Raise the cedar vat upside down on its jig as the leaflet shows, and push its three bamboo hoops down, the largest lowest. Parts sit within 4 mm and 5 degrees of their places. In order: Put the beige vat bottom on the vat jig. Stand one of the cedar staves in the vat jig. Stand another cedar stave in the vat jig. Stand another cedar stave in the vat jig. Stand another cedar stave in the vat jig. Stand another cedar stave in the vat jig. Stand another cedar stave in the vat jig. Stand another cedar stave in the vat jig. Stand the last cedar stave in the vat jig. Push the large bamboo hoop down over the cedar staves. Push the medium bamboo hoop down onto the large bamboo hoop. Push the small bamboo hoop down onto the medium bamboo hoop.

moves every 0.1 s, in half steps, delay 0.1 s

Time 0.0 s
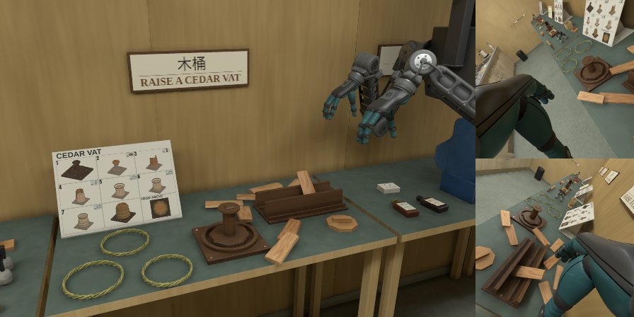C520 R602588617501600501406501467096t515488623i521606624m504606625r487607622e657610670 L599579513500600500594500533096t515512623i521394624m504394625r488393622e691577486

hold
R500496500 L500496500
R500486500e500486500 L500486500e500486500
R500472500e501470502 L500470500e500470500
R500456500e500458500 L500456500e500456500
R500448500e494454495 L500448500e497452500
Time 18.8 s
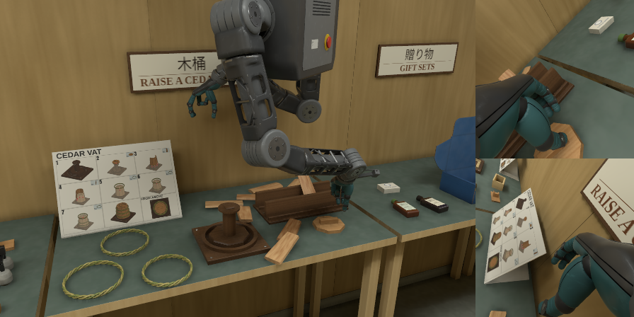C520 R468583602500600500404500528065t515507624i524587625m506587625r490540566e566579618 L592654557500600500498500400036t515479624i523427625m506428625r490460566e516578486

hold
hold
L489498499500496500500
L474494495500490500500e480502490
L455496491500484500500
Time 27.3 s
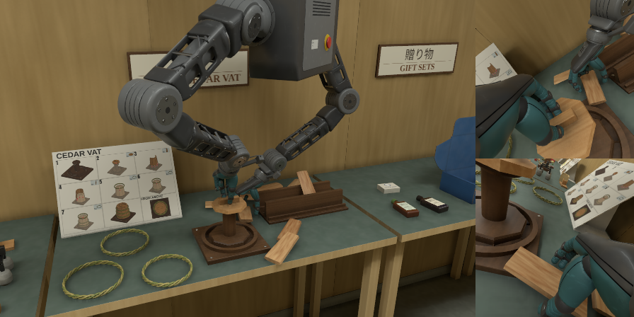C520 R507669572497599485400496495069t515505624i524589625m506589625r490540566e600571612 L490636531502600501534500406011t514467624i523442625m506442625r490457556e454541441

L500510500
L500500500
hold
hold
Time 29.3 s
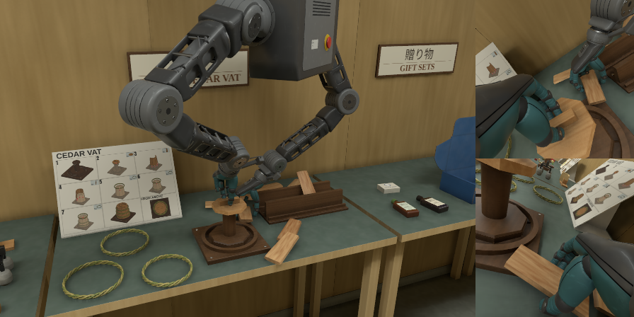C520 R507670572497599485400496495052t515512624i524580625m506580625r490540566e599572612 L490636531501600501534500406019t514472624i523437625m506437625r490457556e455541441

Rt500504500i500495500m500495500 Lt501507500m500494500r500501505
Rt500504500i500495500m500495500 Lr500501505
Rt500501500i500499500m500499500 Lt501503500r500501505
Rt500504499i500499499m500499499r500500499 Lt501500500r500501504
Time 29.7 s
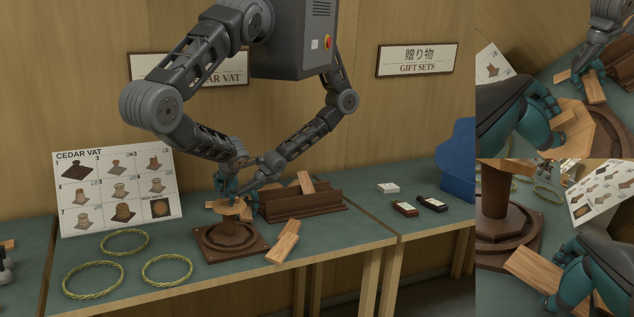C520 R507670572497599485400496495047t515514625i524577625m506576625r490540566e599572612 L490636531501600501534500406030t515477624i523432625m506433625r490459563e455541441

Rt501508499i500497500m500498499r500500497 Lt500497500i500501500r500501504
Rt501510499i499495500m500496499 Lt501492499i500503499m500502499r500501501
Rr500500497 Lt501489498i500505499m500504499r500500497
Rt500509499i499492499m500494499r500500497 Lt501490498i500505499m500505499r500500497
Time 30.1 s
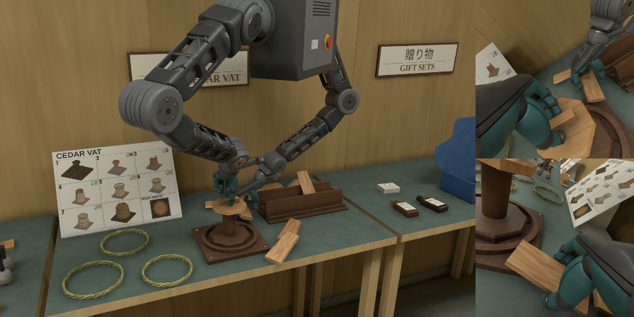C520 R507670572497599485400496495039t515519624i523575625m506573624r490540563e599572612 L490636531501600501534500406018t516469623i523436624m506435624r490459563e455541441

Ri500491499r500500497 Lt499504501i500497501m500498501r500500502
Rt501509499m500496500r500500497 Lt499507502
Rt502511499m500497500r500500497 Lt499507502
Rt502511498i499493499 Lt500503501
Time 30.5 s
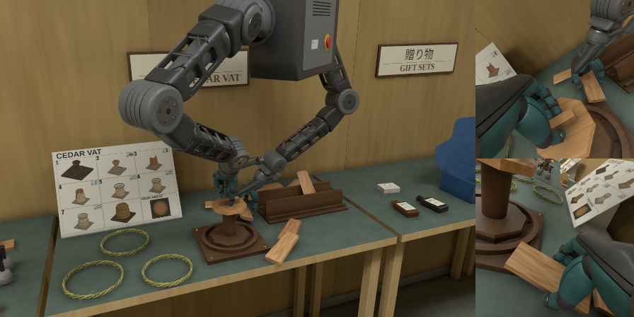C520 R507670572497599485400496495036t514519624i524573625m506569624r490540559e599572612 L490636531502600501534500406026t515474624i523433626m506433625r490460566e455541441

Rr500501498
Rt500507499i500495500m500496500r500501498 Lt500501500
R500498500 L499498498
R500496500t500506499i500495499m500496499r500501499 L499490498
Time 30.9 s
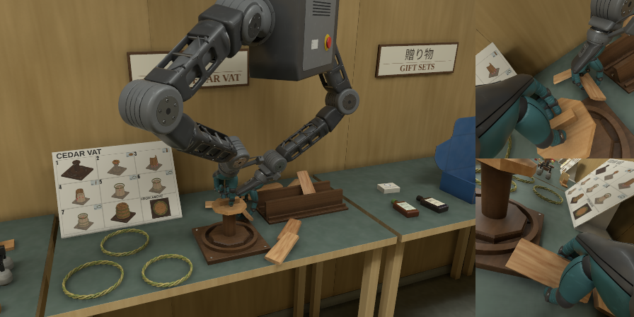C520 R507670572497599485400496495019t515530623i524565625m506564624r490541557e599572612 L490636530502600501534500406027t515475624i523433626m506433625r490460566e454541441

R500490500t500507499i499495499m500496499 L500478500
R500480500r500502499 L500466500t500499500
R500470500i500497500 L500470500
R500462500t501505499i500497500m500497500 L500484500
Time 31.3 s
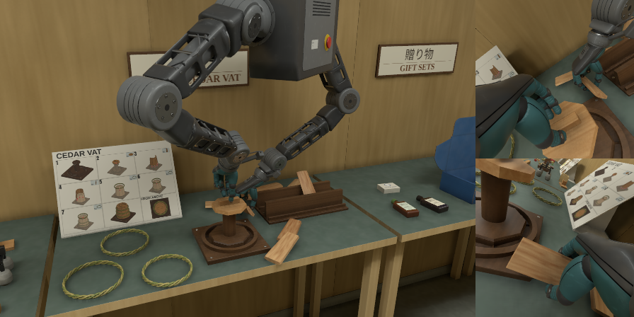C520 R507665572497599485400496495013t515533623i523561624m506562624r490543555e601571613 L490630530502600501534500406027t515474624i523433626m506433625r490460566e454538439

R503458500m500496500
R501458502t501506499i500497500m500495499
R500464500t501506499 L500500500
R498474501t501507498m500495498
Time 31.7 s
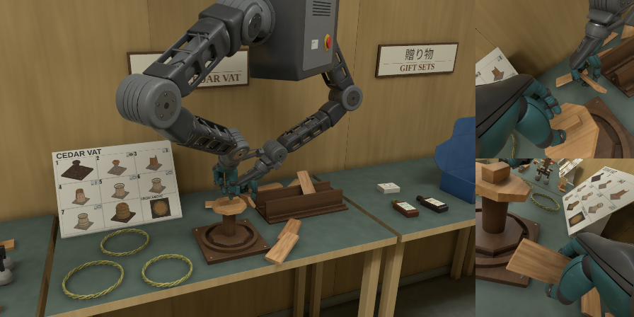C520 R507657572497599485400496495010t515534623i523559624m506560624r490543555e604569616 L490630531502600501534500406026t515474624i523433626m506433625r490460566e454538439

R500486500i500497499m500494498
R500494500t501507498
hold
Rt501507498i500499500
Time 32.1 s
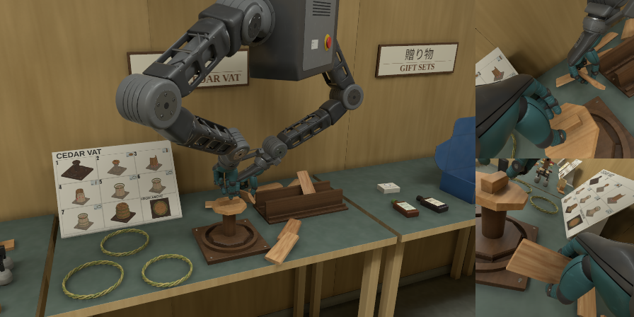C520 R507656572497599485400496495009t515534623i524557624m507559625r490543555e604568616 L490630530501600501534500406026t515474624i523433626m506433625r490460566e454538439

Rm499494497
L498500501500498500500
R500498500 L493496508500494497500
R500494500 L487490515501488494500
R501486502 L475484527500478490500
